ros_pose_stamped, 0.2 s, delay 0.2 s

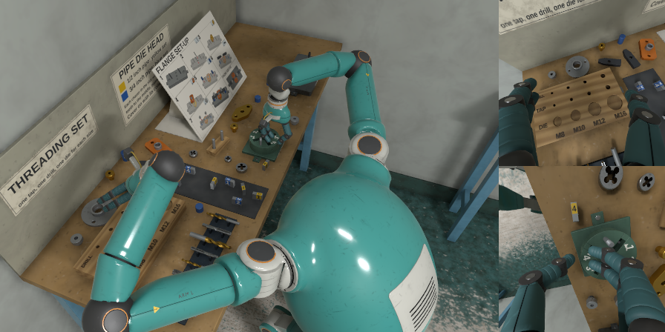R 393 -192 78, 0 0 -100, 99 15 0, 19, tips 0 -19 145, 12 18 147, -12 18 146. L 470 298 199, 65 11 -75, 1 -99 -14, 126, tips 0 75 145, 12 -74 147, -12 -74 147. Base. Camera -173 567 980, 45 -50 -74, -74 -67 0
right_pose: {position: {x: 0.3931, y: -0.1919, z: 0.0775}, orientation: {x: 0.653, y: 0.757, z: 0.002, w: 0.001}}
right_gripper: {position: 0.0194}
right_thumb: {thumb_x: 0.0000, thumb_y: -0.0188, thumb_z: 0.1453}
right_index: {index_x: 0.0115, index_y: 0.0177, index_z: 0.1467}
right_middle: {middle_x: -0.0115, middle_y: 0.0177, middle_z: 0.1465}
left_pose: {position: {x: 0.4699, y: 0.2984, z: 0.1989}, orientation: {x: -0.935, y: 0.022, z: -0.349, w: 0.067}}
left_gripper: {position: 0.1261}
left_thumb: {thumb_x: 0.0000, thumb_y: 0.0751, thumb_z: 0.1454}
left_index: {index_x: 0.0115, index_y: -0.0741, index_z: 0.1465}
left_middle: {middle_x: -0.0115, middle_y: -0.0741, middle_z: 0.1465}
base: {forward: 0.0000, left: 0.0000, turn_left: 0.000}

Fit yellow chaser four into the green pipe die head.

right_pose: {position: {x: 0.3773, y: -0.1499, z: 0.0607}, orientation: {x: 0.811, y: 0.585, z: 0.002, w: -0.002}}
right_gripper: {position: 0.0199}
right_thumb: {thumb_x: 0.0000, thumb_y: -0.0189, thumb_z: 0.1460}
right_index: {index_x: 0.0115, index_y: 0.0181, index_z: 0.1470}
right_middle: {middle_x: -0.0115, middle_y: 0.0182, middle_z: 0.1466}
left_pose: {position: {x: 0.4701, y: 0.2986, z: 0.1988}, orientation: {x: -0.935, y: 0.022, z: -0.349, w: 0.067}}
base: {forward: -0.0002, left: 0.0000, turn_left: 0.000}
